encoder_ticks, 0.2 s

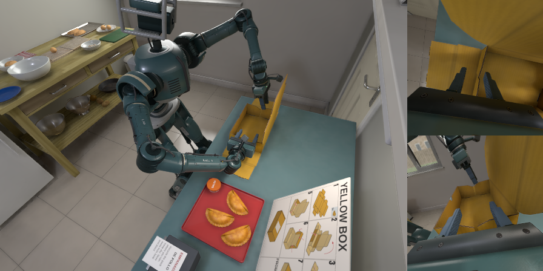R joints 81 46 -108 84 6 49 -116, 498 -70 76, 1 99 -16, 100 -1 2, 64. L joints 118 35 -125 105 -88 61 65, 507 161 82, 29 1 -96, -2 -100 -2, 40. Torso joints 370. Base. Camera 649 -699 755, -36 58 -73, 89 46 -7
2974,2567,819,3009,2113,2604,731,64,3386,2443,629,3241,1045,2739,2791,40,370,0,0,2048

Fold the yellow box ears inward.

2968,2566,815,3003,2112,2606,732,64,3337,2423,611,3236,992,2705,2836,13,370,0,0,2048
